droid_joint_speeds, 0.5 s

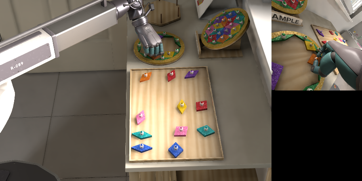R joints -53 89 247 -37 -91 93, 581 523 15, 0 0 -100, 77 -64 0, 1, tips 18 33 104, 18 62 105, 6 36 87, -9 31 78, -18 32 70. Torso joints 511. Camera 874 -870 1154, -19 70 -68, 97 22 -4

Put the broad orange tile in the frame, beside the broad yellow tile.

[0.00, 0.00, 0.000, 0.00, 0.00, 0.00, 0.99, -0.001, 0.000, -0.001, 0.002, -0.009, -0.002, 0.001, -0.002, -0.002, 0.000, 0.000, -0.002, 0.001, 0.000, -0.003, 0.000]
